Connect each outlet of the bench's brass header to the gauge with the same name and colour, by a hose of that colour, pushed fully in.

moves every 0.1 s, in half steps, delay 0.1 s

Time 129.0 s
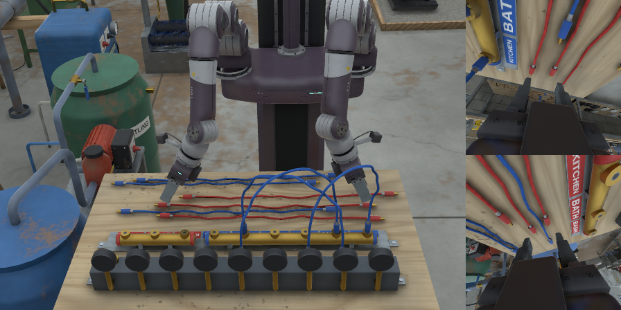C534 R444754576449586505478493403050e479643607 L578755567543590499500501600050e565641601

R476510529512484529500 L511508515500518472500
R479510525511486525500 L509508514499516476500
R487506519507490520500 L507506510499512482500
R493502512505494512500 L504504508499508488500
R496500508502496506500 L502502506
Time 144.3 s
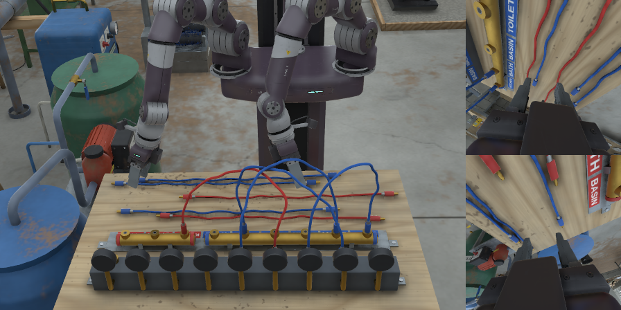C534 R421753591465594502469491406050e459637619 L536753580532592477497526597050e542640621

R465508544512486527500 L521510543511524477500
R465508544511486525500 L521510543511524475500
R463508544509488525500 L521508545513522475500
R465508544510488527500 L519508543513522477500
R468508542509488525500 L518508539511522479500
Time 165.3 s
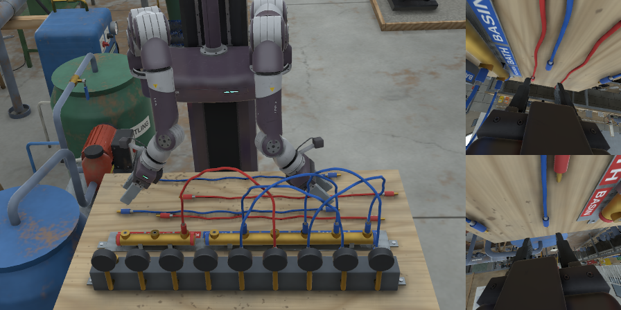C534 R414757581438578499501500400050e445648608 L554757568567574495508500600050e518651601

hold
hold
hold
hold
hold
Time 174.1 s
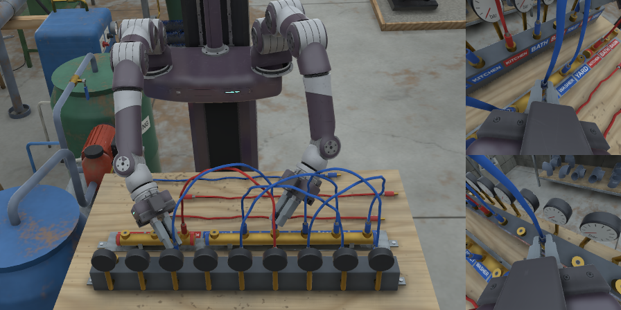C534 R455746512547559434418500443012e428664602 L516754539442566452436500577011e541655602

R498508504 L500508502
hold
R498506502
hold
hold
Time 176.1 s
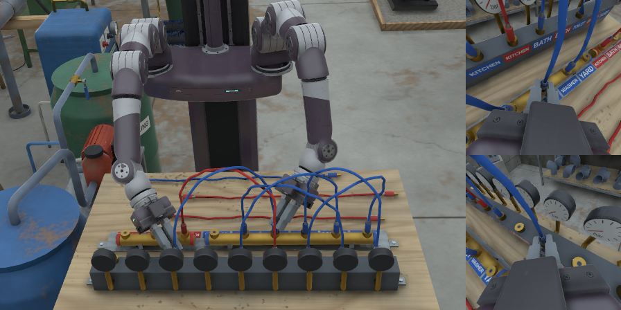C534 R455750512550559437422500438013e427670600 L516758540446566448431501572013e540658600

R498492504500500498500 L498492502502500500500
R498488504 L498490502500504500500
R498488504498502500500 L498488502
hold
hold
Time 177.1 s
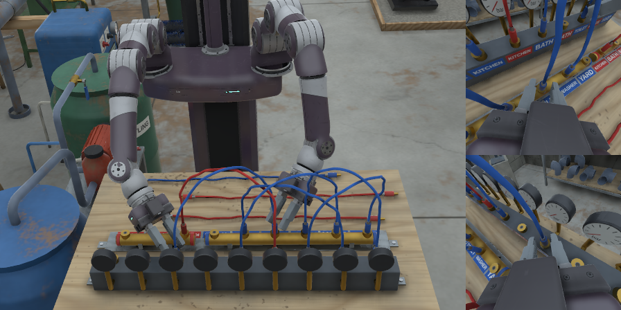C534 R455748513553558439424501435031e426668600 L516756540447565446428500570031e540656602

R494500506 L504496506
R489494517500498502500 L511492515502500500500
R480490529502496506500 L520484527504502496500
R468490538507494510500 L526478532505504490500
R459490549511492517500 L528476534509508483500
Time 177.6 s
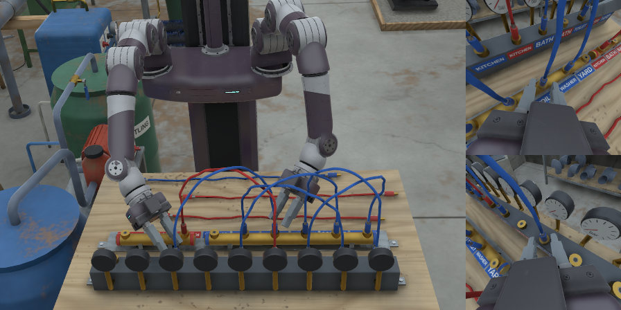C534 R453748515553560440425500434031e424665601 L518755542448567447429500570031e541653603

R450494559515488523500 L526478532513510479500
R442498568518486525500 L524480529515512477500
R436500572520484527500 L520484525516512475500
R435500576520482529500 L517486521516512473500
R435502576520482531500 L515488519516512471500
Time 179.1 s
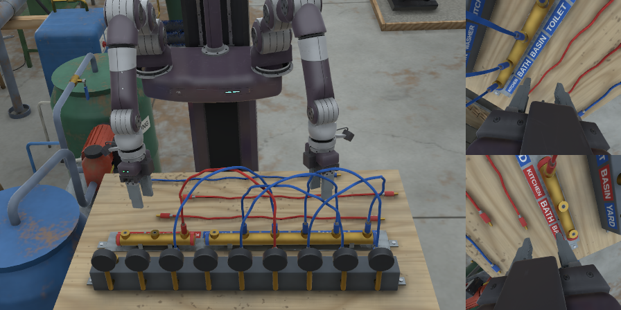C534 R431749564504599489470491405050e428637613 L549749563501599489464511593050e539635608

R533508542510478529500 L570508532512514467500
R533510542506478530500 L570508532512514467500
R533510542502478530500 L572510532512516465500
R533510542500478530500 L572510532510516465500
R533510540498480530500 L574508531508516463500
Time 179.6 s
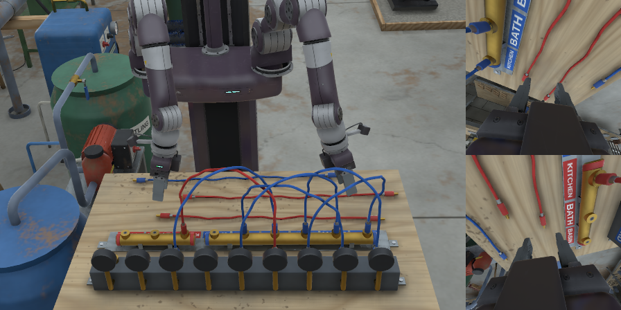C534 R440752575478597494493493401050e444637615 L568752571529596497482508598050e541637608

R534512538496480530500e569518512 L572508532508516463500
R535512540496480530500e571522514 L572510530508516463500
R535512540496480530500e571526520 L572510528508514465500
R532510536496480528500e568530524 L566508526506514468500e520536495
R528508532497482524500e557530520 L556504525506514470500e518530495
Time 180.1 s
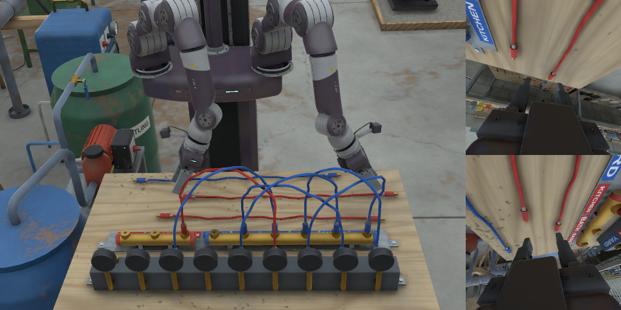C534 R450756585452587485515491402050e463642619 L589756578557582498498504600050e545645607

R520506525499488518500 L539502520505510478500e516526495
R511504517499494512500 L525502512501506486500
R505502510498496506500 L512500507502504492500
L504498504
L500498502500500498500
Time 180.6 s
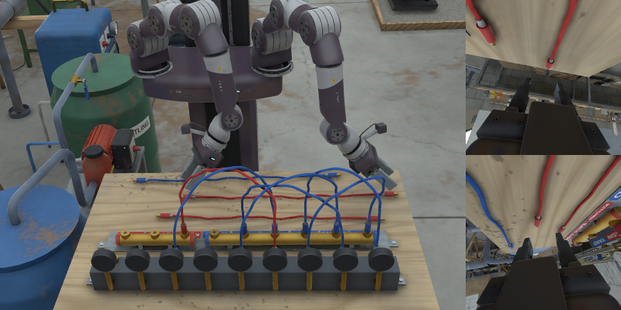C534 R456757590441578478527493404050e474647623 L599757582570571495507500600050e549650607

hold
L498498502
hold
hold
R498508504500500500485 L498506504500500500476
R498518504500498500500 L496518506
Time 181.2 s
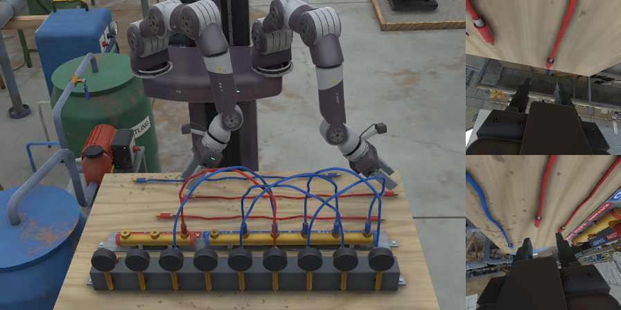C534 R456757590441578478527493404050e474647623 L599757583570571495507500600050e549650607

R500532504 L495534508
R500542504500496500500 L495544508500498498500
R498540502 L496540506
R498530502500498498500 L496532506
R498518504 L496518504
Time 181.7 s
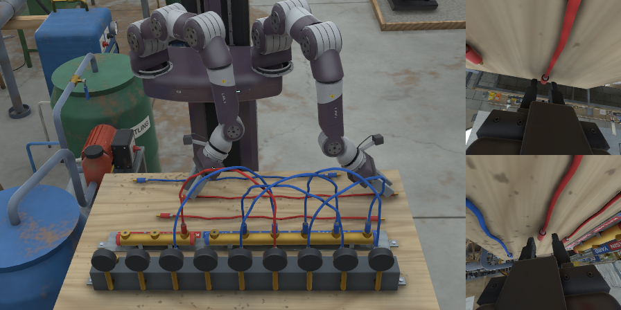C534 R456767591442578477529494405035e476655621 L599768584571570496506499600026e550659604

R498510502 L496508504
R498504502 L498502502
hold
hold
R498500502500500500465 L498500502500500502474
hold
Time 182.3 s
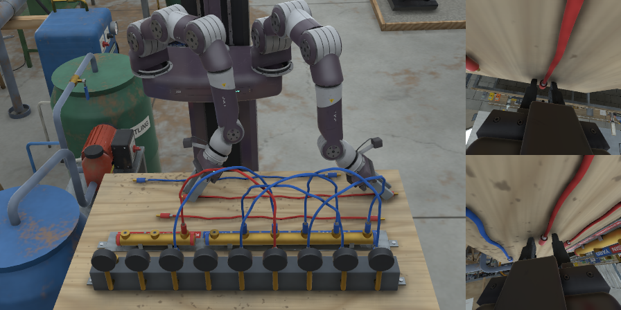C534 R456769591442578476530493405034e476657621 L598770584571570496506500600026e550662603

hold
L500500498498500500500
R498498500 L500498500
R498488500 L500488500
R500474502500500498500 L498472500498498502500
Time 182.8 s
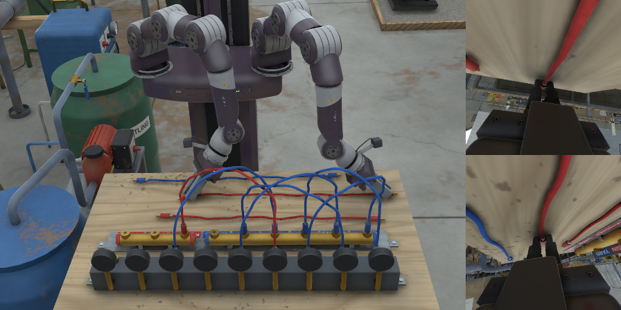C534 R456769591442578476530493405013e477658621 L598770585571570496506500600013e550661603

R504454504498504492500 L492452502494494506500
R508442503497508486500 L488440505491492509500
R508448503497508486500 L488448505493492508500
R504466502497506490500 L492464502495492508500
R502484500500504494500 L496482500
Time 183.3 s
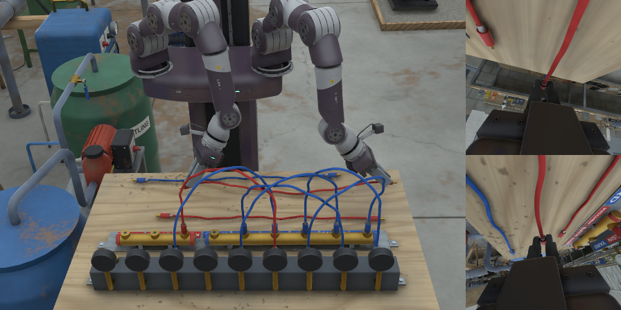C534 R458758591448582477525489404013e473645624 L596758585567574495501505600013e549649607

R500494500500502498500 L498494500498498502500
hold
hold
hold
hold
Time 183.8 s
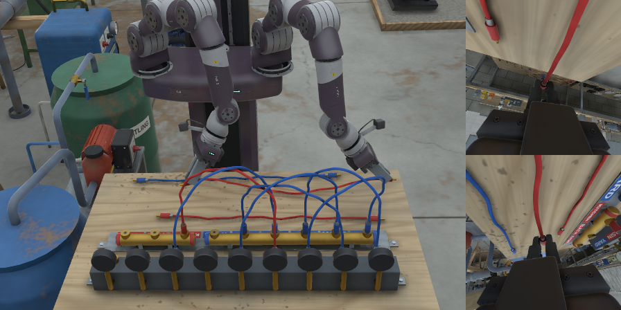C534 R458756591449583477523488403013e471643625 L596756584565576496499507600013e549647609

hold
R492494498500502496500 L488494499498498504500
R482488497502504494500 L476488493495494508500
R467480492503508488500 L459478488493488512500
R455474487503512484500 L445472483489484519500
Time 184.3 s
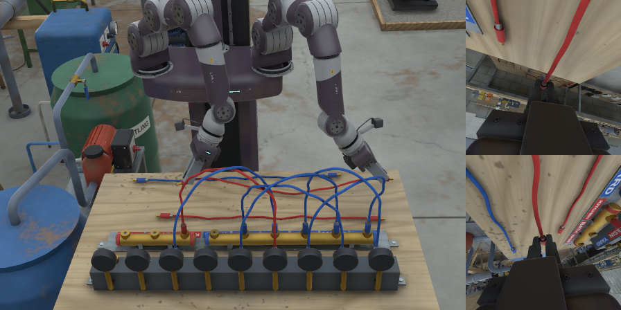C534 R456754590452585479520488403013e469641624 L592755583562578496495509599013e548645609

R447468483503516482500 L433468478485482523500
R443464483503516480500 L428466476486480525500
R441462482505516478500 L424464475486478527500
R441464482505518478500 L422462473484478527500
R443464481503518480500 L422462473484480527500
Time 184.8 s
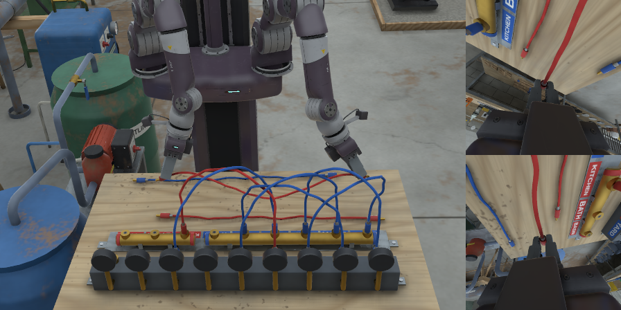C534 R441745585467594488503489401013e451630622 L574746577545589495474519595013e540634611

R443464481501518480500 L420466473484478527500
R443466479499518478500 L418466471482478527500
R444468477497518476500 L416466471482478527500
R446466477495518476500 L414466473484478525500
R447466479495520476500 L412468471482478525500
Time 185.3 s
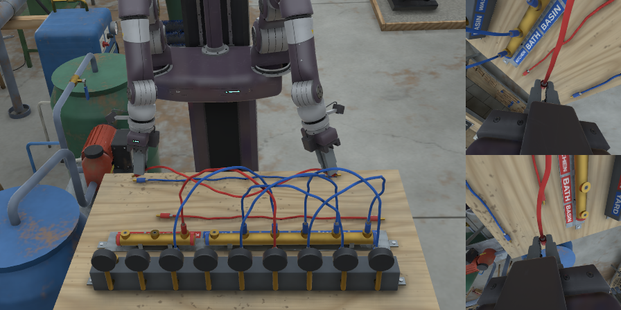C534 R426736579487599491483489402013e433623624 L552737569524596487450524583013e532625616

R447468479495520476500 L414468471482478525500
R451470479495518478500 L414468471482478525500
R459472479495516480500 L408472476483480523500
R467476482495514480500 L405474480485482521500
R477480485493512482500 L401480484487486517500
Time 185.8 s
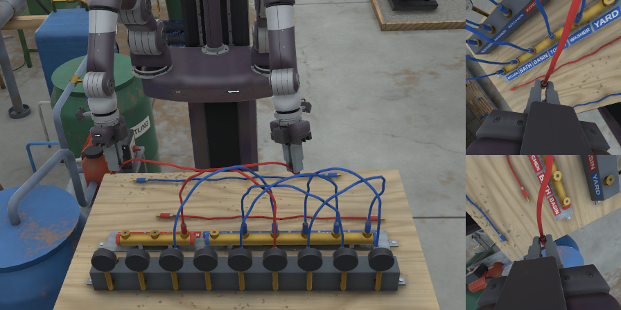C534 R412728573506599487464490407013e419620628 L528729561508596475429523567013e524620621

R485484487493510486500 L397484488489490515500
R491488489493510488500 L393486491491490513500
R493488488493508488500 L391488493491490511500
R495488490493508488500 L391488493491490511500
R495488490493508488500 L391488493491492511500
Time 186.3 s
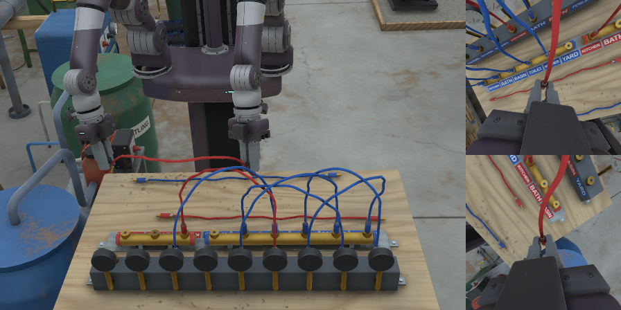C534 R409725569517596479454489412013e414620629 L499725558501594466420521557013e512619623

R495488490493508488500 L393490495491492511500
R495488490493508486500 L393490495491492511500
R495488488493508486500 L391488493491492511500
R495488488493508488500 L391488493491490511500
R495488488493508488500 L393488493491490511500
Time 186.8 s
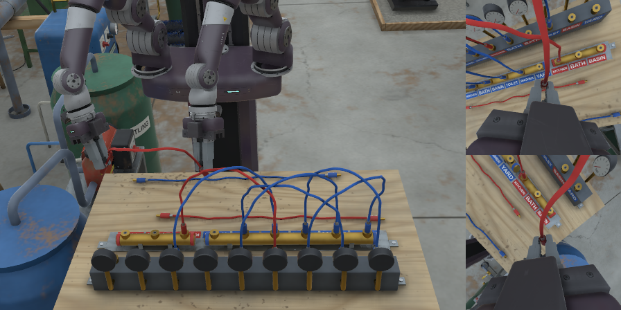C534 R407722566526592472446490416013e410621630 L469722557496591459414518548013e499621625

R497488488491508489500 L397488490491492511500
R503498486491508487500 L409496480489490511500
R509512483491508485500 L424506467487488513500
R517530477489510483500 L443520445487488515500
R524544470487512479500 L461532428485488515500
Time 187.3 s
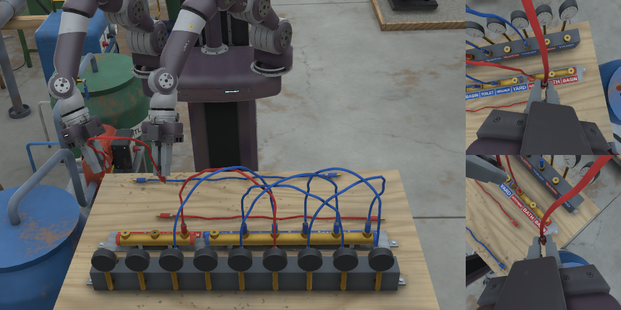C534 R408724561536584461437491423013e406625627 L443723549491586449407512536013e484633622

R530556466485512477500 L477540415483486515500
R532562466485512477500 L484544409481486515500
R532564468485512477500 L488546407481486515500e485588453
R530562470485512479500 L490546410481486515500e487592453
R525556476487510483500 L494542428485488513500
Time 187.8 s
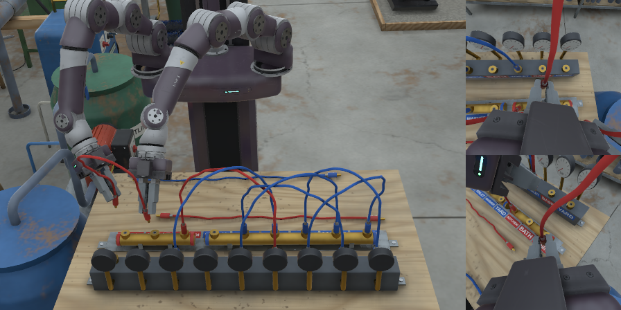C534 R415740552547571447428495430013e402638618 L437734527488577437403504523013e480650612

R519548483489506487500 L497538448489490509500
R513534491494504492500 L500528468490494507500
R510520497496502496500 L501518484
R506508502498502498500 L502508494
R504502502
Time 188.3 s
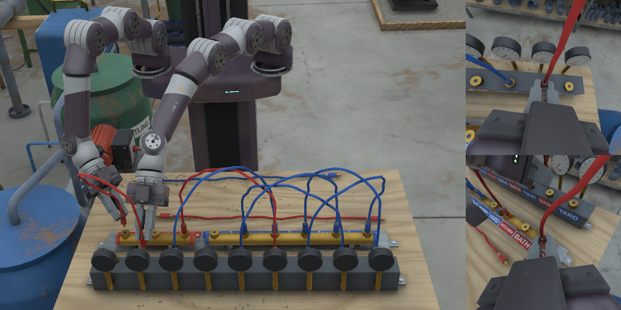C534 R418750548550562440425497434013e401651612 L436743516488571431401499517013e478667607

hold
hold
hold
hold
L504498504
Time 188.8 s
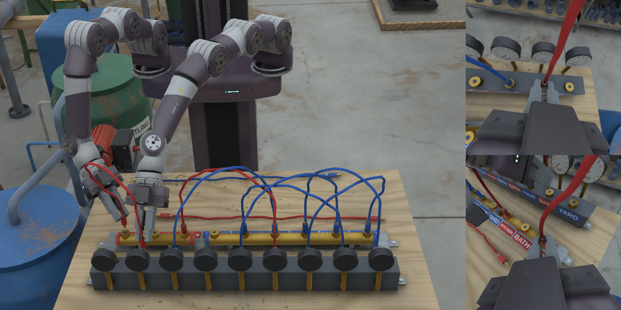C534 R418750547550562440424497435013e401652611 L436743516488571431402499517013e478668606

R504498502 L506498504
hold
hold
hold
hold
R502500494498498496500 L502506496498500500500
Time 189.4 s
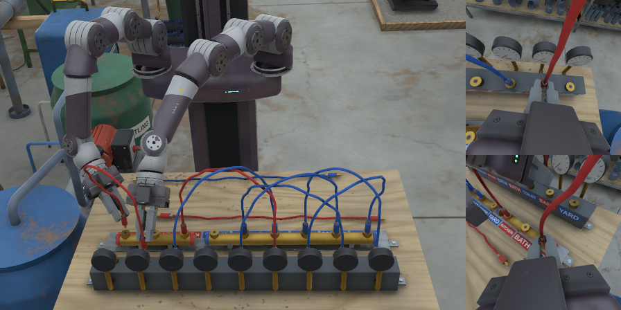C534 R418750547550562440424497434013e401652611 L436743516488571431401499517013e478667606

R499504486496498494500 L503512488
R499506490 L503514492498500498500
R502508498 L502512500
R502508502 L502508504
R502508504 L502508504
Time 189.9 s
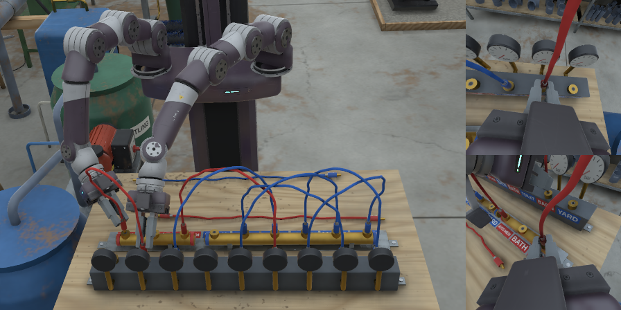C534 R418753545552560439425498434013e400655610 L436747514488571430401501517013e478672605

R502508502 L502508504
R502508502 L504508502
R502506502 L504506502
hold
hold
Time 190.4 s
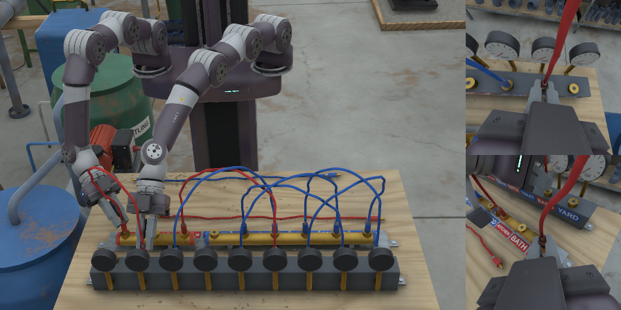C534 R418754545552559439425498434013e400657610 L436748514488570430402500517013e478674605

hold
R502506502 L504506502
R502514502504500502500 L504514504502500500500
R502522504504500504500 L504522504504500500500
R502526504504498506500 L506528506506502500500
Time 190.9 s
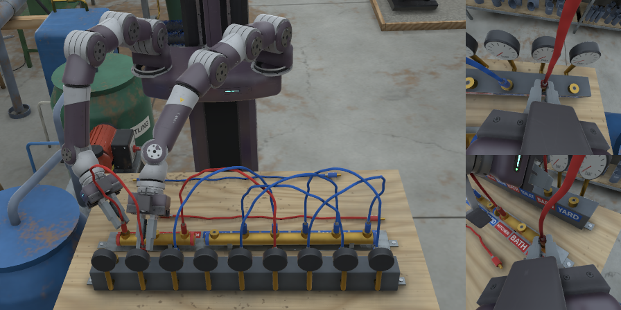C534 R418755545552559439425498434013e399658609 L436749514488570430402500517013e478675605

R502530504506494506500 L506530506508506500500
R502532504508484505500 L506538506510516497500
R502534502508472505500 L506542508510528495500
R502532502508468505500 L506542508510534495500
R502530502506472506500 L507540510508530496500
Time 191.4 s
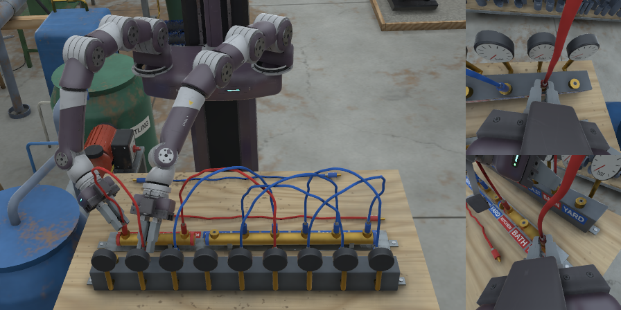C534 R418756545561560448437497423013e398662608 L436750514477571434406500533013e480675603

R502528502506496506500 L507536510508504496500
R502528504506520506500 L507536510508478496500
R502528504506532504500 L505534510508466498500
R502526506508530503500 L505532510508470498500
R502522506508508503500 L506526508506492500500
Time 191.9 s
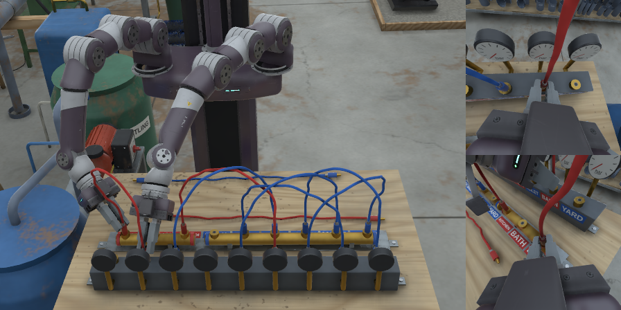C534 R418757545556560442430497429013e398663608 L436751514483571432403500525013e480676603

R502516504506486504500 L506518508504512500500
R502502502502488502500 L506504506500510498500
R502490500500500500500 L504492504498500500500
R502488500 L504488504498498500500
R502488502496502500500
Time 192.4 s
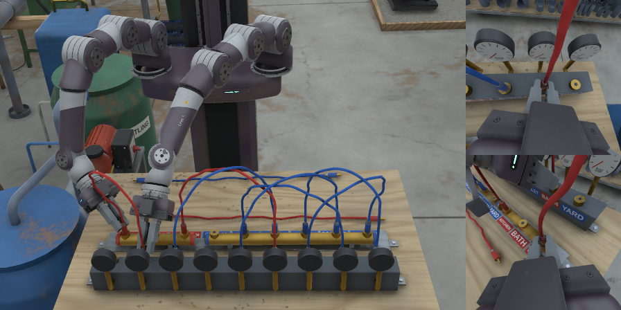C534 R418757545558561445432499427013e398661609 L436751514480570432404500527013e480674604

hold
hold
R502488500498500498518 L504488504498498500518
hold
hold
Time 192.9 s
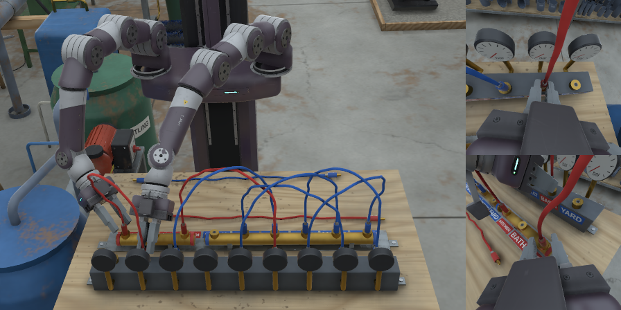C534 R418755545558560444432498427031e398660609 L436750514481570431404500527028e480673604

hold
R500502502
R496498506 L500500508
R491494513 L499494518
R483486521500498504500 L498490536502504498500
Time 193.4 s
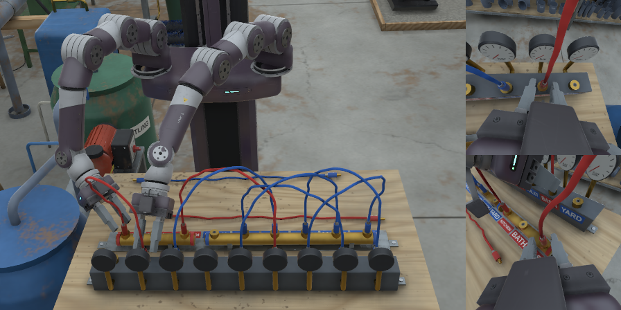C534 R417755546558559444432498427031e398660609 L436749515481570431404500527031e480672605

R474478530503496510500 L495486550504506494500
R470474532507492518500 L496480562505508490500
R472474530509488521500 L500474570509510487500
R476478528510486525500 L509468576511510485500
R480482525512486529500 L515464579511510485500
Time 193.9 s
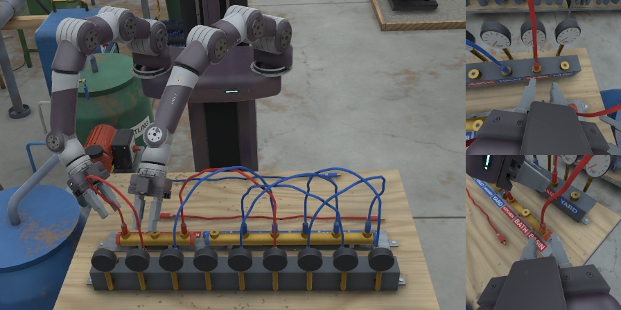C534 R410749553553570451437493422031e396651614 L435744530482575436406507534031e479660610

R481482521512484531500 L519458579509510485500
R485484519512484531519 L525458577511510485519
R491488519510484531500 L534464570511512485500
R497492516510486531500 L548474559513512483500
R507496514510486529500 L567490542515514479500
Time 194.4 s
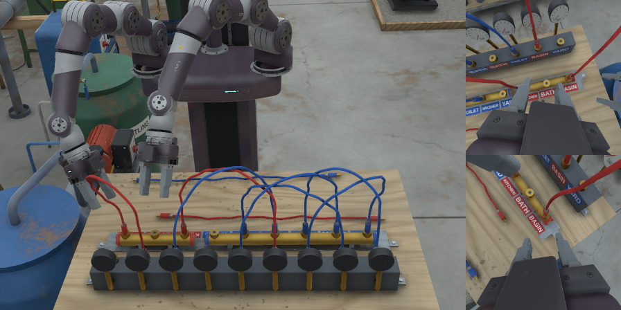C534 R405746559537587466452486413050e400641617 L441733549486582444412516545050e481640620

R515500513508486526500 L584504529517516477500
R523506513505486524500 L597514518517516477500
R529508512505488524500 L605518514516516475500
R531506512505488524500 L609520509518518475500
R531506512505486524500 L609520509518518475500
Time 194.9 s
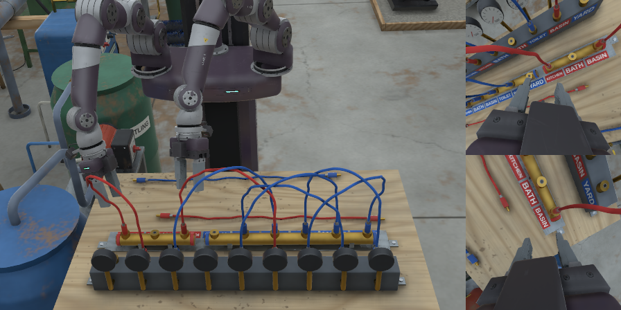C534 R410747562519595476467483407050e410636616 L465735554497590457425526560050e490631619

R529508512505488524500 L609520509516516475500
R529508512505488524500 L609520507516516475500
R529506512505486524500 L611518507516518475500
R529506512505488524500 L611518507516518475500
R529506512503488524500 L611518507516516473500
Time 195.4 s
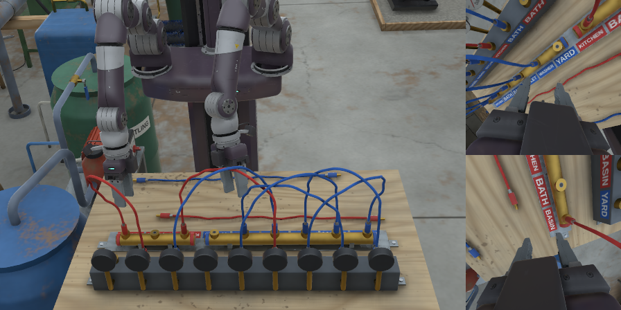C534 R418749564499598483484483403050e421635614 L495741555512595471443531576050e501631613

R529508512503488524500 L611518507518516473500
R527508510503488524500 L609518507518518473500
R527508510503488524500 L609518505518518473500
R527508510501488524500 L609520505518518473500
R527508510501488524500 L609518505518518473500
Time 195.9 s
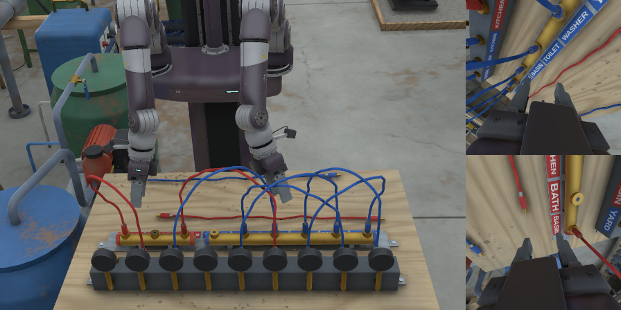C534 R426752567479597485499485401050e433637613 L524746555531594483465528589050e512635607

R527508508499488524500 L609518507518516473500
R527508508499490524500 L609518505516516473500
R527508510499490524500 L609518505518518473500
R527508510501488524500 L609516505518518473500
R527508510501488522500 L606516503518518473500
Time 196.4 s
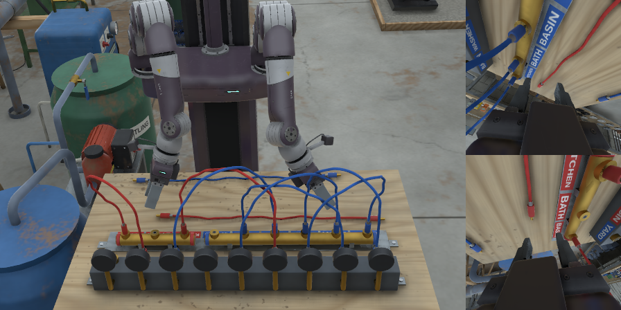C534 R433755569459590482513487402050e446642613 L554752556550586492486517598050e523644601

R527508508501488522500 L606516503518518473500
R525508509501490522500 L600514504516518473500
R523506509501490520500 L588512505514516475500
R516504507499492514500 L564508504511512481500
R510502505499496510500 L542504501505508488500
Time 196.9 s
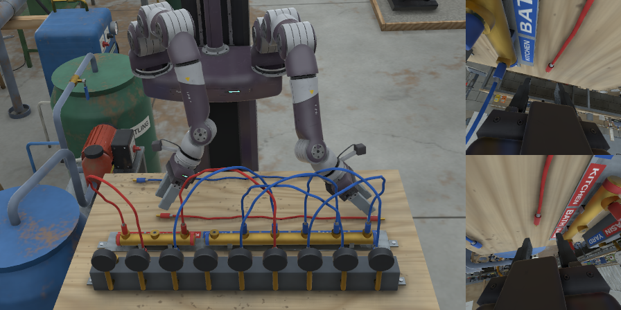C534 R440757570444580479525493404050e458649613 L580757556567574495504502600050e534655597

R504500504500498504500 L522500501502504492500
L508498502
R498500502500500500500
hold
R498498502
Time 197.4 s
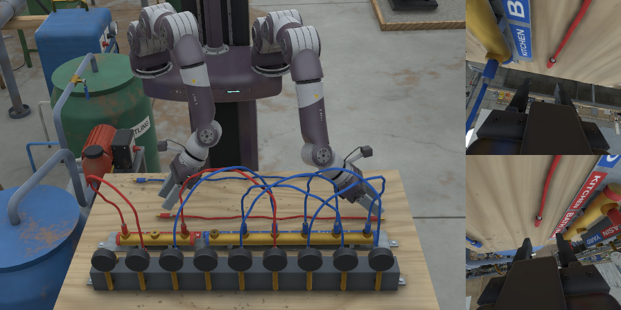C534 R441757570442578478527493404050e461651614 L585757556570571495507501600050e537658597

hold
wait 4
R496500502 L494496500
R494500502
hold
hold
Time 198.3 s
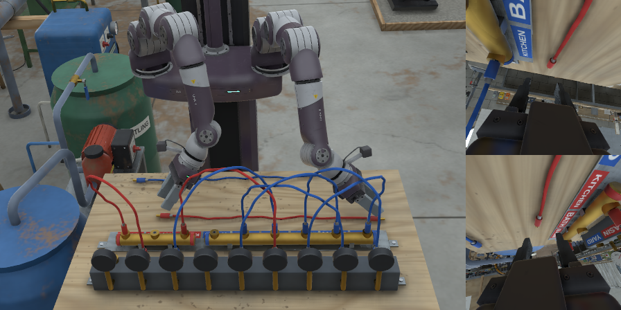C534 R441757570442578478527493404050e461651613 L584757556570571495507501600050e536658597

hold
R498506502500500500485 L498508504502502500476
R498518502 L496518506502504500500
R498532504500502500500 L495532510500508500500
R498540504 L493542512500510500500
R498540504498502500500 L495540512500508500500
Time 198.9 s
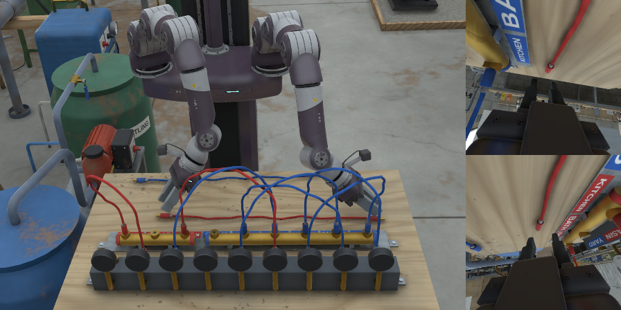C534 R441761571441578479526494404035e461654612 L584762557570571493510500599026e536660596

R498532502 L497532508500506500500
R498520502500500500500 L496520504
R498510502 L498508502
L498502502
hold
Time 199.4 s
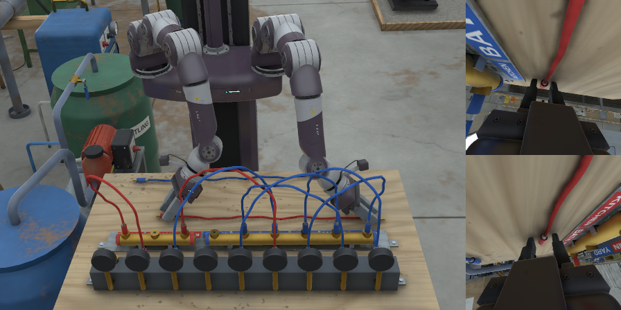C534 R441769571441578479525493403035e462661611 L583770558570571490515499599026e537666595

hold
R498500502500500500465 L498498502500500500474
hold
hold
hold
